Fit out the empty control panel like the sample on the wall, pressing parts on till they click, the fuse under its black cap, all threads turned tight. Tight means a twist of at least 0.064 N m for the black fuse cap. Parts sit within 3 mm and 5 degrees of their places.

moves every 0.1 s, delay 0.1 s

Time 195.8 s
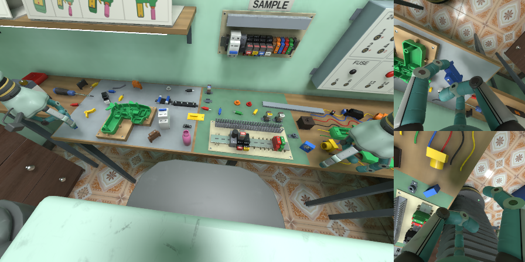C555 R610603296500600500488500401078t500525605i550529647m450529647e648551237 L390599329513598512430517430045t500473606i529487649m471487649e358553258 E507555

Rt500500502 L573486496499509499500
L573488495498510499500
L573491495498510499500e518497553
Rt500500498 L573494495498511499500
Rt500500497 L573496496499511499500
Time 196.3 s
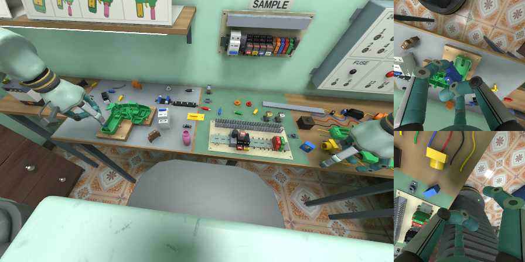C555 R610603296500600500488500401078t500526608i550529647m450529647e648551237 L423594327514599508421516441045t500473606i529487649m471487649e364552279 E507555

L573497495498512499500
L573497495499512499500
L573496495499512499500
L573496495499512499500e554497561
Rt500500501 L572496495499513499500e558495556
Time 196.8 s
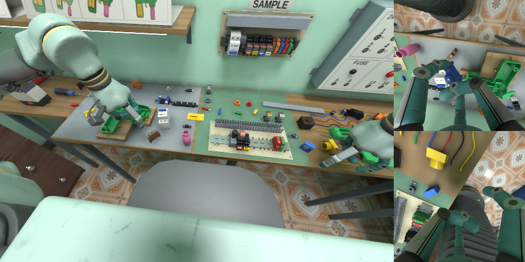C555 R610603296500600500488500401078t500526605i550529647m450529647e648551237 L452593325515599504412516454045t500473606i529487649m471487649e378552302 E507555

L572496495499513498500
L572497495499513498500
Rt500500502 L572497494499512498500
L572498494499512498500
Rt500500502 L572497495500512498500
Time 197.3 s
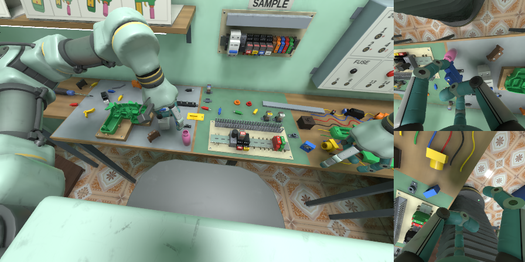C555 R610602296500600500488500401078t500526606i550529647m450529647e647551237 L489591323517599498405516474045t500473606i529487649m471487649e414550328 E507555

L572497495500512498500
Rt500500498 L572496495500512498500
Rt500500497 L572496494500511498500
L572498495500510498500
L572501495500509498500
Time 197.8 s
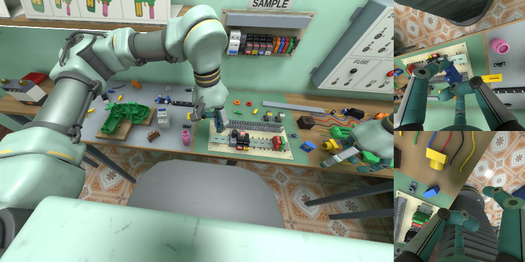C555 R610603296500600500488500401078t500526605i550529647m450529647e647551237 L522591321518598494402518491045t500473606i529487649m471487649e446548335 E507555

L572504495500509498500
L571508495500509498500
L569511495499508499500
Rt500500501 L563514495499506499500
L553516496500505499500
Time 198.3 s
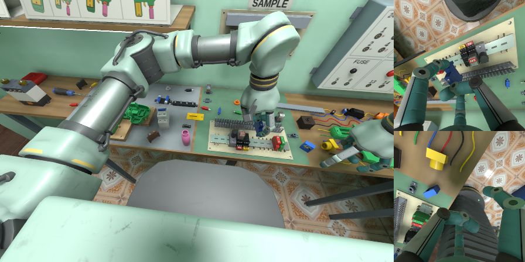C555 R610602296500600500488500401078t500526605i550529647m450529647e647551237 L554594319518598490402519505045t500473606i529487649m471487649e477548330 E507555

Rt500500502 L538517497
L521517498501502499500
Rt500500502 L508514499
Rt500500501 L501508500
Rt500500498
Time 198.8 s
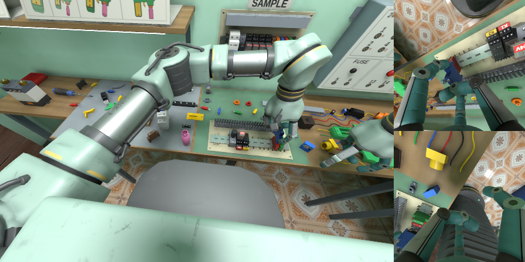C555 R610602296500600500488500401078t500526607i550529647m450529647e647551237 L567601318518598489402519509045t500473606i529487649m471487649e487552327 E507555

hold
L498499499
hold
hold
hold
hold
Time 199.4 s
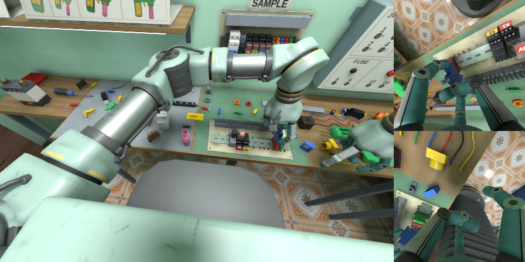C555 R610602296500600500488500401078t500526605i550529647m450529647e647551237 L567602318518598489402519509045t500473606i529487649m471487649e486552327 E507555

Rt500500501
L498498499
L497498499
Rt500500502
hold
Rt500500501
Rt500500498
